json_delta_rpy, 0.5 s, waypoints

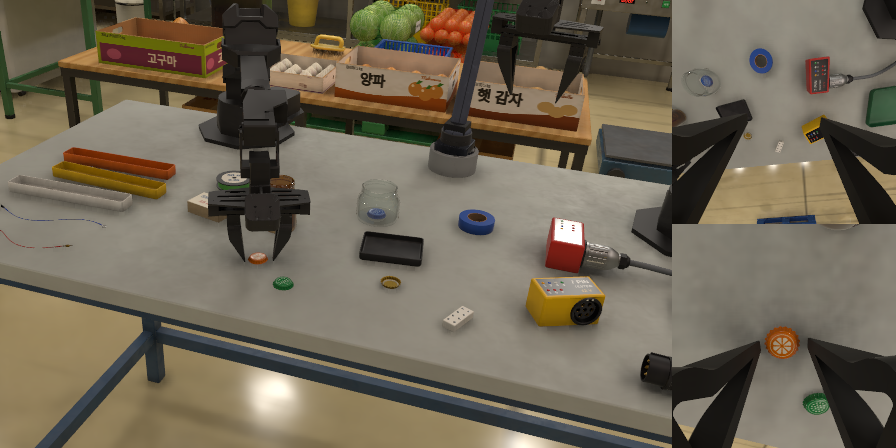R 528 -147 12, -1 0 -100, -57 82 0, 43. L 288 182 274, 3 0 -100, 2 100 0, 66. Camera 1320 342 565, -80 -37 -47, -44 90 5

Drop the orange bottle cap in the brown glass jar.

{"right": {"position": {"x": -1.0, "y": 1.5, "z": 0.0}, "rotation": {"roll": 0.0, "pitch": 0.0, "yaw": 0.2}, "grip": 0.45}, "left": {"position": {"x": 0.3, "y": 0.0, "z": 0.2}}}
